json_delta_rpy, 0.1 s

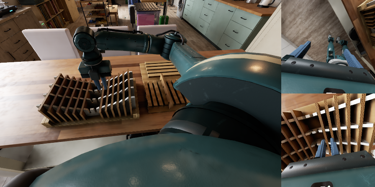R 456 -188 110, 0 1 -100, -63 -77 0, 17. L 319 243 294, 0 -1 -100, 0 -100 1, 110. Base. Head -46 49. Camera 84 -55 467, 46 -47 -75, -72 -70 0

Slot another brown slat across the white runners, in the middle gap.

{"right": {"position": {"x": -13.6, "y": -14.6, "z": 8.0}}}
